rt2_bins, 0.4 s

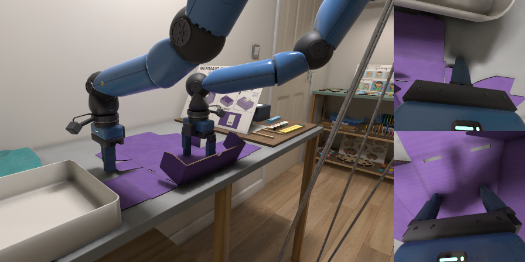R 457 51 15, 0 0 -100, -100 1 0, 94. L 564 294 22, 0 1 -100, 100 -2 0, 0. Base. Camera -54 569 311, 68 -68 -28, -71 -71 0

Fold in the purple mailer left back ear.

0 128 128 128 128 128 128 0 128 111 153 128 128 128 255 128 128 128
